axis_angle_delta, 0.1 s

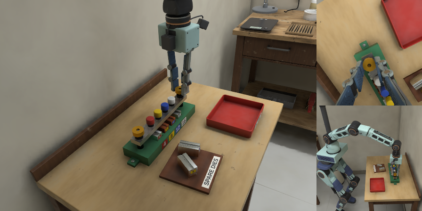R 680 -79 99, 0 -1 -100, -99 -13 0, 27. Base. Camera 200 350 465, 67 -48 -56, -62 -78 -7

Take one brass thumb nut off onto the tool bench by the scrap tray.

position: 0.0 0.1 0.1; rotation: 0.02 0.01 1.00 28.6; gripper: 0.0
base: 0.0 0.0 0.0
